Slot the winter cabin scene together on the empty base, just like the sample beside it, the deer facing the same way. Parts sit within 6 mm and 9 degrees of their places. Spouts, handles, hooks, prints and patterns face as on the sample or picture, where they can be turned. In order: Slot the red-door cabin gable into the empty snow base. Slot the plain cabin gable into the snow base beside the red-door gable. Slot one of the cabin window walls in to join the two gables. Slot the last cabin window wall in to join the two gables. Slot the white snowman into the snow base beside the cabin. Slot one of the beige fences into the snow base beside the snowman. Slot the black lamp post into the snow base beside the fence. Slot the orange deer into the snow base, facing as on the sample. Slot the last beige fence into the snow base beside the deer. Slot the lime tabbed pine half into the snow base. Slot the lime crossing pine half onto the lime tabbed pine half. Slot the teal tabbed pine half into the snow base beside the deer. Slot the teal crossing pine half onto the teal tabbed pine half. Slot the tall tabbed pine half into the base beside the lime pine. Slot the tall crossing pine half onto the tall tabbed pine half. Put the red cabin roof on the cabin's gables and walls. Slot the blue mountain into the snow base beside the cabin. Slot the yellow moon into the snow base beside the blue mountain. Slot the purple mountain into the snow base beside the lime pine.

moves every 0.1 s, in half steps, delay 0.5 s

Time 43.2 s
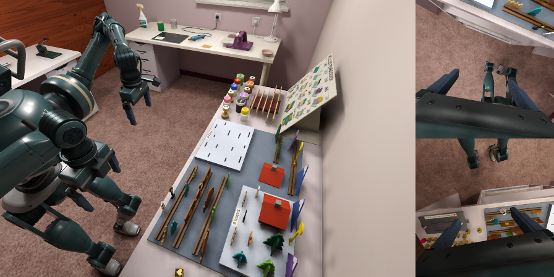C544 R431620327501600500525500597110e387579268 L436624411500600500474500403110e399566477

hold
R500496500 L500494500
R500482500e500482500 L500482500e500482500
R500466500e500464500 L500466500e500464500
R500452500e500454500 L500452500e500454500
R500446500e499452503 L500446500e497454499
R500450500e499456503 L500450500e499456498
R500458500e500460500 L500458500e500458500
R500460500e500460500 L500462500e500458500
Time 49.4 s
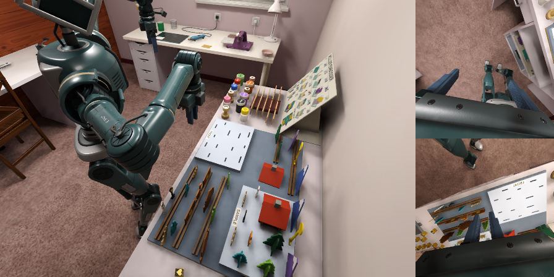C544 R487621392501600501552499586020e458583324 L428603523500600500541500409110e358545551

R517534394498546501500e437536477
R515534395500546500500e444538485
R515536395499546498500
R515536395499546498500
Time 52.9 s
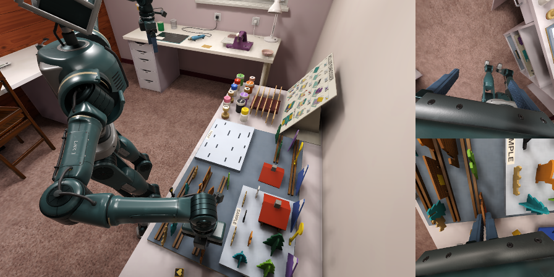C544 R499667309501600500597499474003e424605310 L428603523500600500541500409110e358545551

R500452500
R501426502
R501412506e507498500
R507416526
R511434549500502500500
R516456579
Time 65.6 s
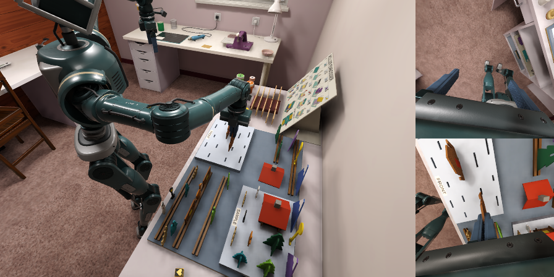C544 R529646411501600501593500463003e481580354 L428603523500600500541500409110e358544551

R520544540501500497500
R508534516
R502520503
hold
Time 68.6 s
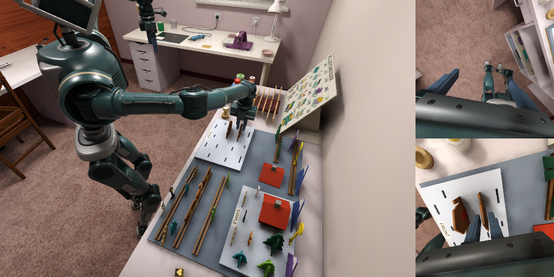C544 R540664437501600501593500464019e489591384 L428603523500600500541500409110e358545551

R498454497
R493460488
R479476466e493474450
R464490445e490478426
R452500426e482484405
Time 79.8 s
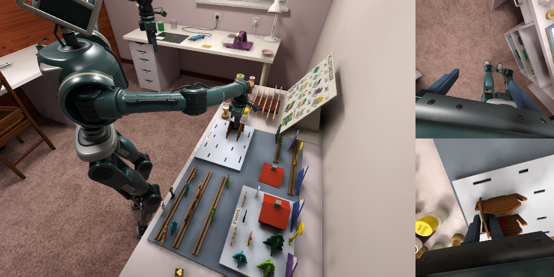C544 R537669449501600501464501407020e489595394 L428603523500600500541500409110e358545551

R500478500
R500458500
R501440497
R496440490500496500500e499458479
R485450467500486500500
R473468441500476500500
R464486419501468502500
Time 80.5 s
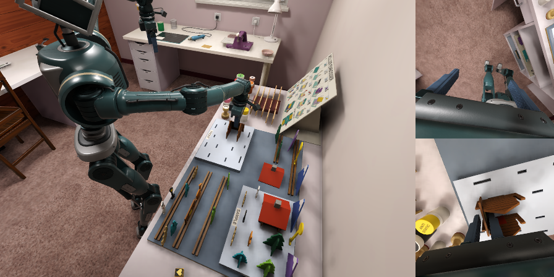C544 R537665449501600501464501407020e489593393 L428603523500600500541500409110e358545551

R459496406501462502500
R454502402500460500500
R454504402500460500500
R454504402498460501500
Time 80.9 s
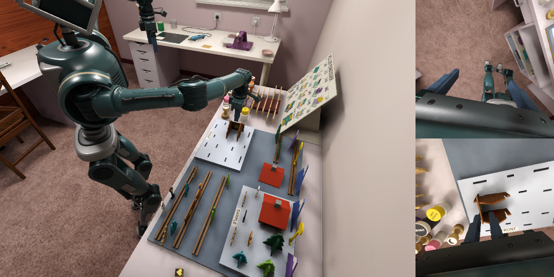C544 R534655442501600501473501404020e489585383 L428603523500600500541500409110e358545551

R453506400498460501500
R454504402500460500500
R454504402500460500500
R454504402498460501500
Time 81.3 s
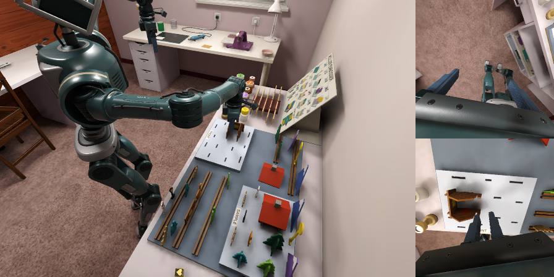C544 R524654422501600501501501400020e484583360 L428603523500600500541500409110e358545551

R454504402498460501500
R455504403498460501500
R454506402500460500500
R454504402500460500500
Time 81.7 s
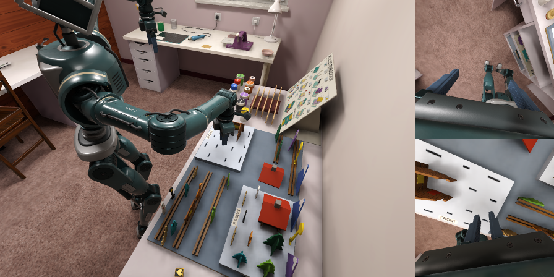C544 R515655401502600501530501405020e473585339 L428603523500600500541500409110e358545551

R454504402500460500500
R454504402498460501500
R454506402498460501500e400538463
R457508402498458501500e402536471
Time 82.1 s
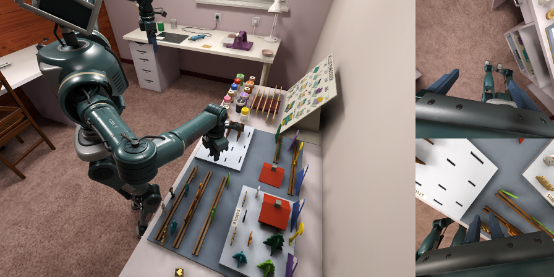C544 R505657380501600501556500417020e457590322 L428603523500600500541500409110e358545551

R456514405500460500500e406530480
R459526410498464501500e417520487
R466536425500468500500e433514494
R477540451500478500500e461506498
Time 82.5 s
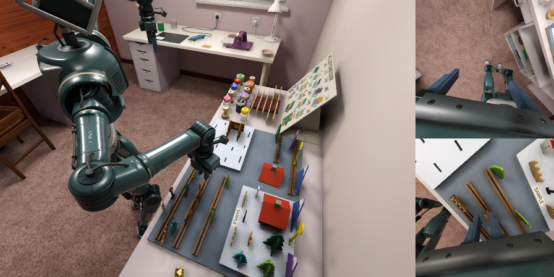C544 R495657359501600501578499437020e436597312 L428603523500600500541500409110e358545551

R488536477498490501500e483502499
R498522492
hold
R500500500500500500500
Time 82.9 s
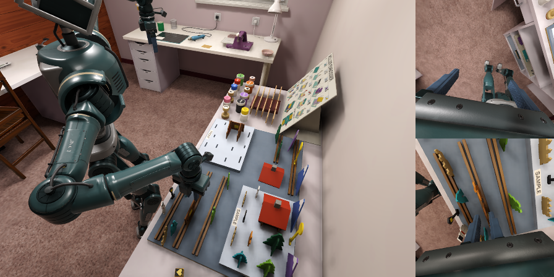C544 R487663341501600501592499460020e418602309 L428603523500600500541500409110e358545551

hold
hold
hold
R500518500
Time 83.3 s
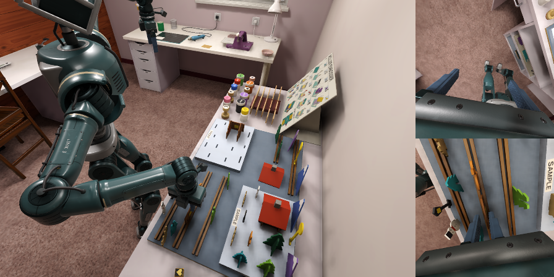C544 R485668337501600501593500464020e416602309 L428603523500600500541500409110e358544551

R500534500
R500536500
R502526499
R500514500
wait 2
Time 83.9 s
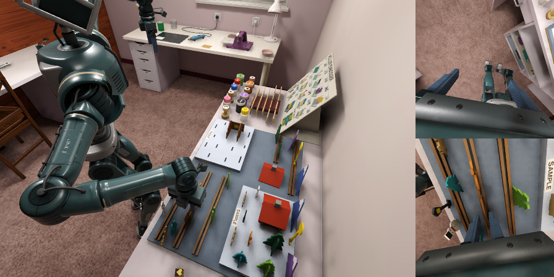C544 R485670337501600501593500464020e417602309 L428603523500600500541500409110e358545551

R500500500500500500481
hold
hold
hold
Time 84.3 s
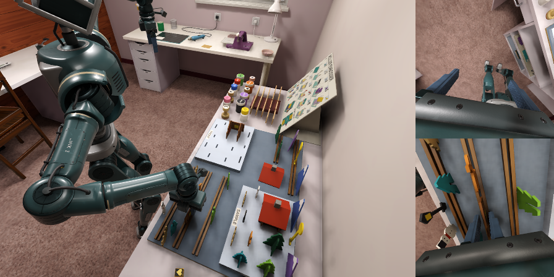C544 R485675337501600501593500464020e418602309 L428603523500600500541500409110e358545551

hold
hold
hold
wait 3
R498482501
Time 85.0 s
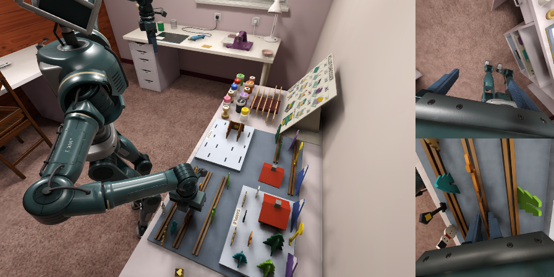C544 R485675337501600501593500464008e418602309 L428603523500600500541500409110e358545551

R498458501e488508500
R500430500
R504416502
R508420516500506500500
R515432533500516500500e530500503
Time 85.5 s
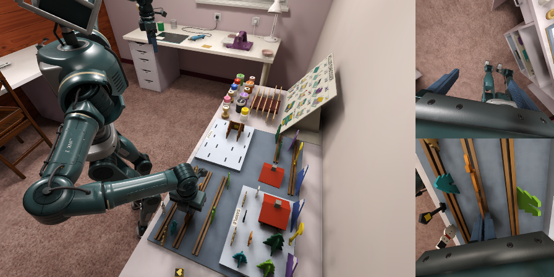C544 R485674337501600501593499464003e417602309 L428603523500600500541500409110e358545551

R528452558500528500500
R540468581500538500500
R545486592498544501500
R545498597500546500500
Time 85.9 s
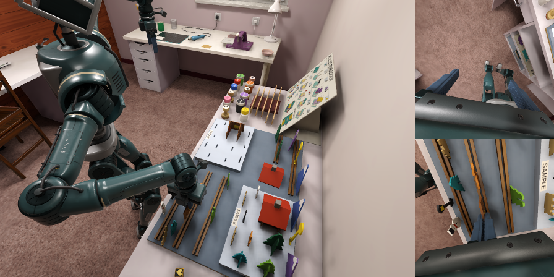C544 R485659338501600501593499464003e416602308 L428603523500600500541500409110e358545551

R545504597502546499500
R545504597502546499500
R545504597500546500500
R545506597500548500500
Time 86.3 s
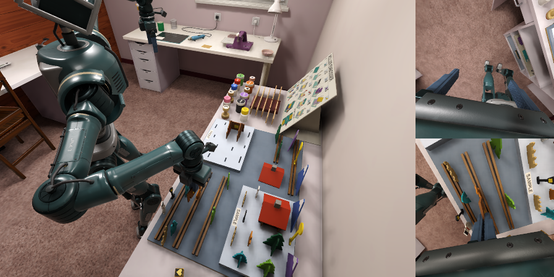C544 R492650351501600500583499444003e431598311 L428603523500600500541500409110e358545551

R545506597502548499500
R545504597502546499500e581474572
R546504594502546499500e576474578
R547504596500546500500e569478582
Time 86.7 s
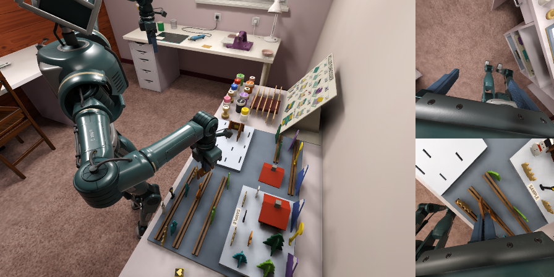C544 R501650372501600500560500420003e452591319 L428603523500600500541500409110e358545551

R545504597500548500500e563484588
R545504597502546499500
R545506597501546497500
R544506595499546498500
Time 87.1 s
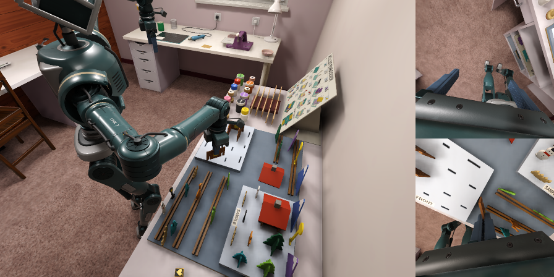C544 R511652393500600500530500405003e469586334 L428603523500600500541500409110e358544551

R540508588500542500500
R534510575502536499500
R523514549502524499500
R513514525502512499500
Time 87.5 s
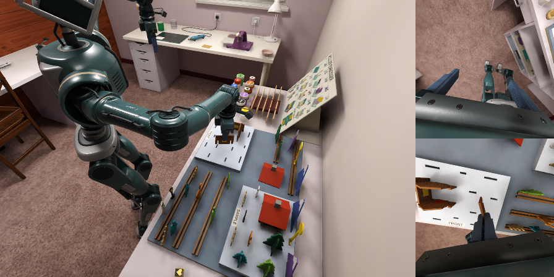C544 R521652413500600501496501400003e482584354 L428603523500600500541500409110e358545551

R506510510
hold
hold
hold
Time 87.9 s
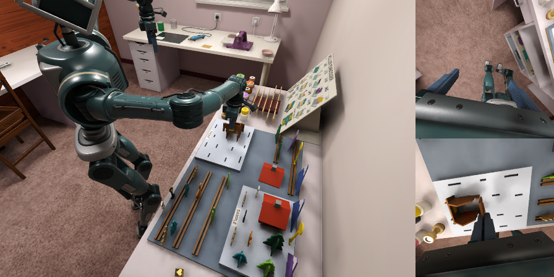C544 R528654431500600500468501405003e487585370 L428603523500600500541500409110e358545551

hold
hold
hold
R502506499497502499500
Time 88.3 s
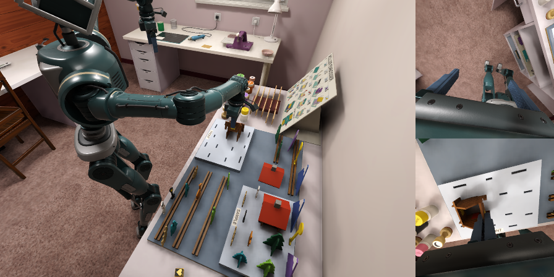C544 R530656433501600501465501406003e488586372 L428603523500600500541500409110e358545551

R503512498
R502518499
R500520500
R500522500
R499524498
R499520498
R500516500
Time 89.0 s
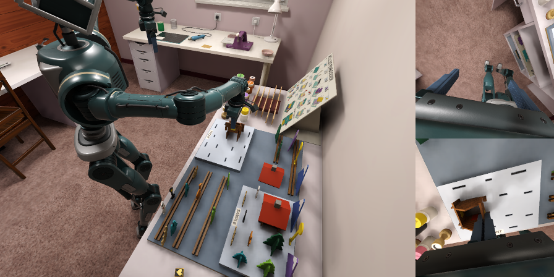C544 R530658432501600500464500407003e488587372 L428603523500600500541500409110e358545551

R500514500
R500514500
hold
R502504499
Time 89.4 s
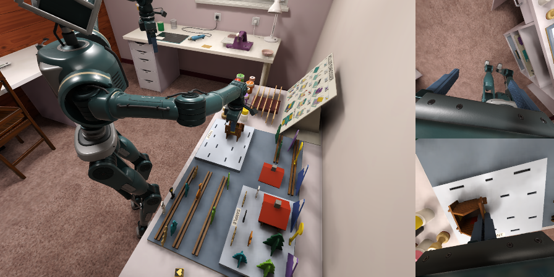C544 R530663432501600500464500407003e488589373 L428603523500600500541500409110e358545551

hold
hold
R502510499
R501520497
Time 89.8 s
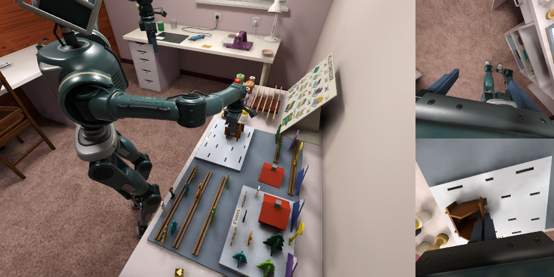C544 R530665432501600500464500407003e488590373 L428603523500600500541500409110e358545551

R501526497
R502526499
R500526500
R500526500
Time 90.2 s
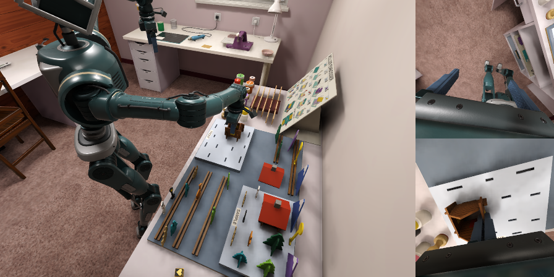C544 R530666432501600500464500407003e488590373 L428603523500600500541500409110e358545551

R499528498
hold
hold
hold
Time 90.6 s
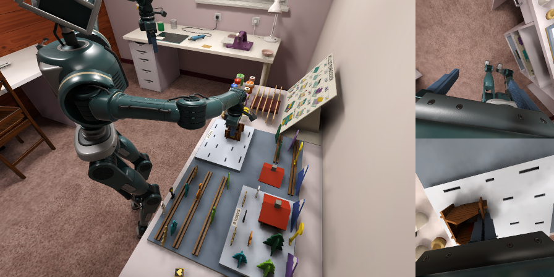C544 R530669432501600500464500407003e488592374 L428603523500600500541500409110e358545551

R499516498
R499506498500500500517
R499502498
hold
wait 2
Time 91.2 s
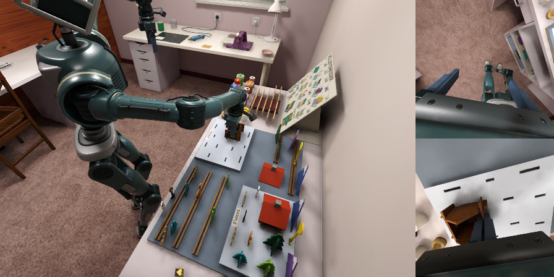C544 R530669432501600500464501407003e488592374 L428603523500600500541500409110e358545551

hold
hold
R500480500
R500460500500498500500
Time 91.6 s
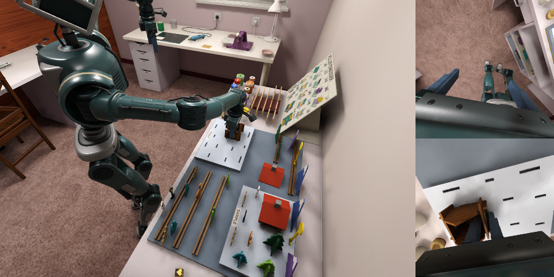C544 R530670432501600500464501407020e488592374 L428603523500600500541500409110e358545551

R497450495500496500500e497472488
R490454487500492500500e495468480
R475466466500480500500e489476455
R458480443500466500500
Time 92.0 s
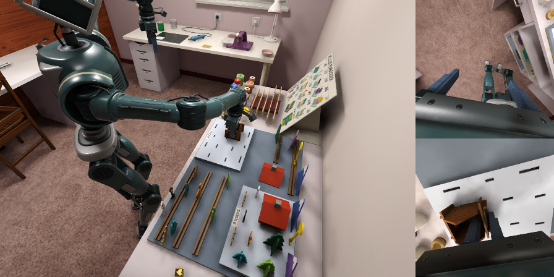C544 R530668432501600500464501407020e488592373 L428603523500600500541500409110e358545551

R444494424498456501500
R436500415498450501500
R435504413499448503500
R435504413501448502500
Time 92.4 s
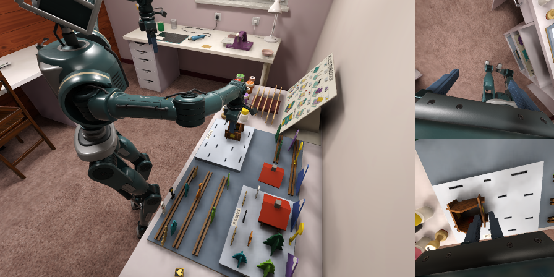C544 R528658429502600500471501404020e487586368 L428603523500600500541500409110e358545551

R435502413500448500500
R435502413498448501500
R435502413498448501500
R435504413498448501500
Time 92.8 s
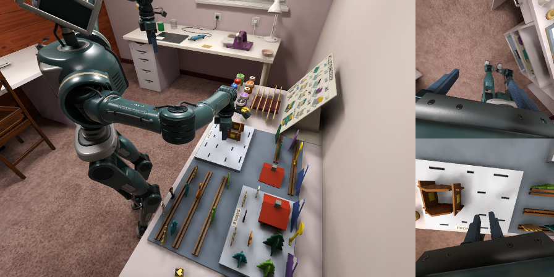C544 R515658412502600500505500400020e479586348 L428603523500600500541500409110e358545551

R435504413500448500500
R435504413499448503500
R435502413499448503500
R435502413498448501500e378536450
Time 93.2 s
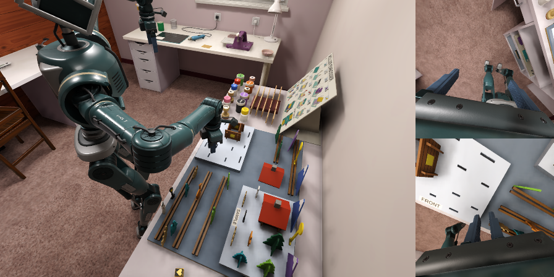C544 R501659393502600500543500410020e465589329 L428603523500600500541500409110e358545551

R434502414500448500500e371536462
R434504414500446500500e371530476
R434504411498446501500e371522488
R438502414498448501500e374514497
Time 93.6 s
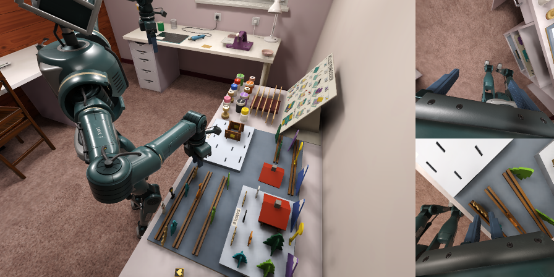C544 R488659375501600501573500432020e443594314 L428603523500600500541500409110e358545551

R441502419500452500500e383506508
R446504427500456500500e395496512
R461508447498466501500e430496512
R477512467498480501500
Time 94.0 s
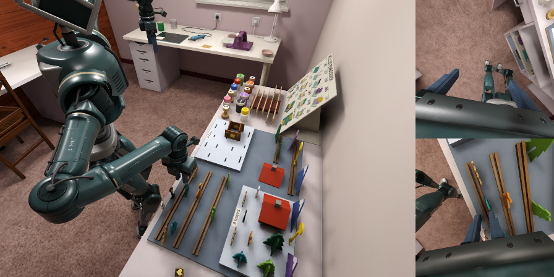C544 R474660356501600501593499464020e415601308 L428603523500600500541500409110e358545551

R491510485498490501500
hold
hold
hold
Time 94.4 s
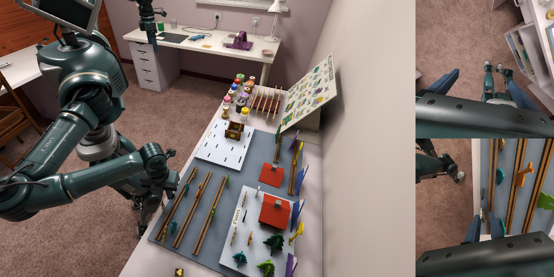C544 R462661341501600501600499494020e393601310 L428603523500600500541500409110e358545551

hold
R498512501
R498524501
R498532501
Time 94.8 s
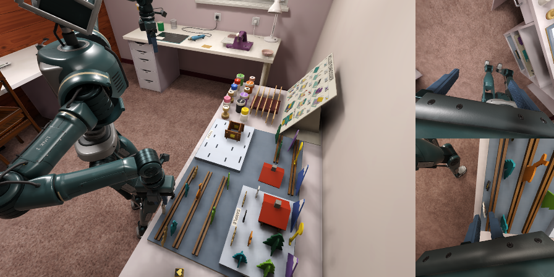C544 R461662339501600500600499499020e391601311 L428603523500600500541500409110e358545551

R500534500
R500530500e503510501
R500520500e503508501
R500510500
hold
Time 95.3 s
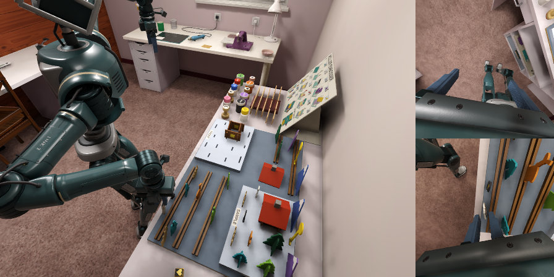C544 R461666340501600500600499499020e392601311 L428603523500600500541500409110e358545551

hold
R500498500500500500481
hold
R500500500
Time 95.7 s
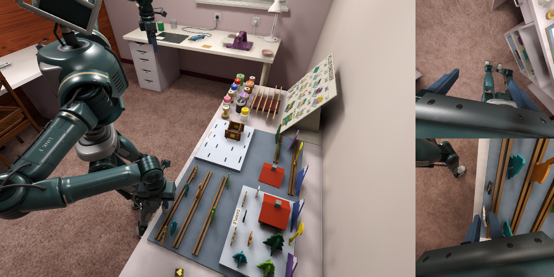C544 R461671340501600500600499499020e393602311 L428603523500600500541500409110e358545551

hold
hold
hold
hold
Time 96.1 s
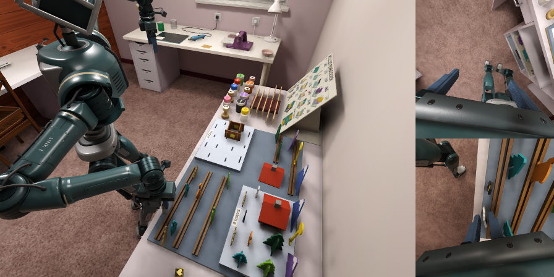C544 R461671340501600500600499499010e393602311 L428603523500600500541500409110e358545551

hold
R500480500
R500454500
R500428500e489496502
R502414503e498500501
R511420519500502500500e520498495
